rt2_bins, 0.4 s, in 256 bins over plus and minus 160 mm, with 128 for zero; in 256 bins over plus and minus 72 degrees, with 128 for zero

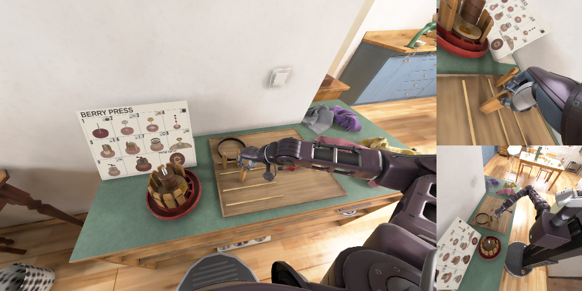R 429 -178 911, 9 6 -99, 77 63 11, 6, tips 13 29 104, 20 47 106, 6 47 106, -9 36 47, -18 35 43. Base. Camera 128 -18 1383, 67 -13 -73, -19 -98 0

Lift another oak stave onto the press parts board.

0 128 128 128 128 128 128 178 127 116 129 128 139 129 128 140 129 128 127 131 128 127 130 128 128 128
